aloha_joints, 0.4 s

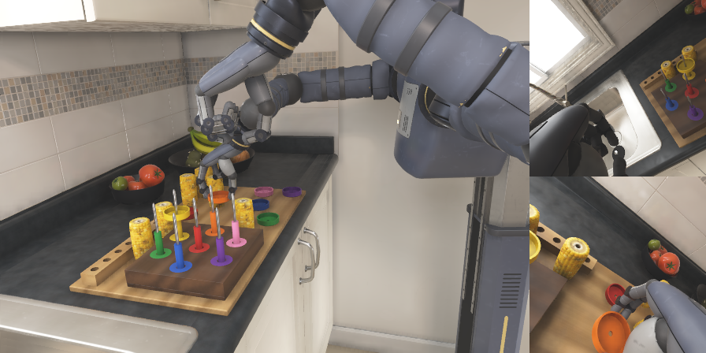R joints 87 11 -93 93 -130 94 -79, 563 17 90, 0 0 -100, 95 -32 0, 49, tips 15 14 125, 24 78 125, 6 78 125, -10 40 60, -21 40 55. L joints 115 89 -81 108 95 -86 10, 440 440 308, 0 0 -100, -98 18 0, 6, tips 17 -32 106, 18 -63 108, 7 -43 74, -10 -40 66, -22 -39 60. Torso joints 732. Base. Camera 353 971 437, 9 -95 -31, -100 -8 -6
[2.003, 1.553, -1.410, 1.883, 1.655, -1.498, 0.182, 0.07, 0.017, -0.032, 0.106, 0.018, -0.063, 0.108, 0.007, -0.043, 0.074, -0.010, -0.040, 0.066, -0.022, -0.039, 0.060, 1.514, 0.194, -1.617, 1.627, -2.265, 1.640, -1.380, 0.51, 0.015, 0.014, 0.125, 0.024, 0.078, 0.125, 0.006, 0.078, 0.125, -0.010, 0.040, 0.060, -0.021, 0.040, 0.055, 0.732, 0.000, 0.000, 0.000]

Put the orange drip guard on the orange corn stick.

[1.995, 1.562, -1.417, 1.891, 1.652, -1.483, 0.181, 0.07, 0.017, -0.032, 0.106, 0.018, -0.062, 0.108, 0.007, -0.044, 0.073, -0.010, -0.040, 0.066, -0.022, -0.040, 0.059, 1.613, 0.030, -1.527, 1.487, -2.170, 1.736, -1.425, 0.36, 0.015, 0.026, 0.123, 0.023, 0.072, 0.125, 0.006, 0.072, 0.124, -0.010, 0.041, 0.057, -0.021, 0.041, 0.052, 0.737, 0.000, 0.000, 0.000]
